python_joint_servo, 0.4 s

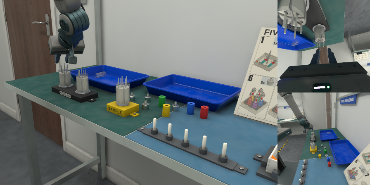R joints -3 39 5 123 -98 -47 27, 472 226 132, 2 77 -64, -100 5 4, 26. Torso joints 572. Base. Camera 210 -678 304, 53 79 -31, 83 -56 2
arm.servo_j([-0.061, 0.674, 0.083, 2.152, -1.713, -0.824, 0.474])
arm.gripper.move(0.026)
torso.move(0.572)
base.move(0.000, 0.000, 0.000)

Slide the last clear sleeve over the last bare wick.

arm.servo_j([-0.123, 0.593, 0.079, 2.118, -1.812, -0.731, 0.312])
